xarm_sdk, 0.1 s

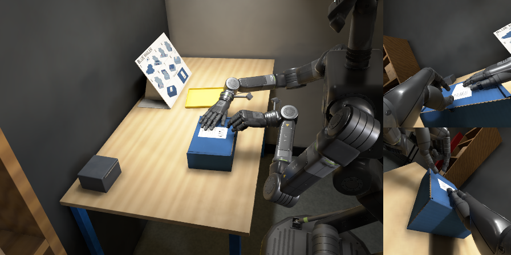R 489 -140 823, 11 43 -90, 20 87 44, 30, tips 56 104 74, 27 143 97, 5 154 102, -17 145 97, -40 123 85. L 405 -48 914, 74 9 -67, -61 -33 -72, 4, tips 15 -33 124, 16 -61 126, 6 -44 74, -10 -41 66, -21 -39 59. Base. Camera 186 975 1649, 29 -77 -57, -95 -30 -9
right.set_servo_cartesian([488.8, -140.0, 823.1, 153.9, 0.4, 166.7])
right.set_gripper_position(262)
right.move_thumb(55.9, 103.9, 74.4)
right.move_index(26.9, 143.3, 96.9)
right.move_middle(4.5, 153.6, 101.9)
right.move_ring(-17.4, 144.7, 97.4)
right.move_little(-40.1, 122.6, 85.5)
left.set_servo_cartesian([404.8, -47.7, 913.8, -132.9, -11.1, -73.2])
left.set_gripper_position(37)
left.move_thumb(15.5, -32.9, 124.4)
left.move_index(15.9, -60.5, 125.6)
left.move_middle(6.3, -43.7, 74.3)
left.move_ring(-9.7, -40.7, 65.5)
left.move_little(-21.4, -39.1, 59.3)
base.move(0.0, 0.0, 0.0)

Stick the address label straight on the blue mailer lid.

right.set_servo_cartesian([486.9, -141.3, 815.5, 156.0, -0.2, 166.6])
right.set_gripper_position(127)
right.move_thumb(55.1, 103.8, 74.5)
right.move_index(25.9, 140.6, 100.4)
right.move_middle(4.4, 146.4, 109.5)
right.move_ring(-16.8, 139.0, 103.3)
right.move_little(-40.1, 122.5, 85.6)
left.set_servo_cartesian([412.7, 0.1, 919.0, -139.0, -8.5, -74.6])
left.set_gripper_position(39)
left.move_thumb(16.0, -32.4, 125.2)
left.move_index(15.7, -60.8, 125.5)
left.move_middle(6.3, -43.8, 74.4)
left.move_ring(-9.8, -40.8, 64.8)
left.move_little(-21.1, -39.1, 58.7)
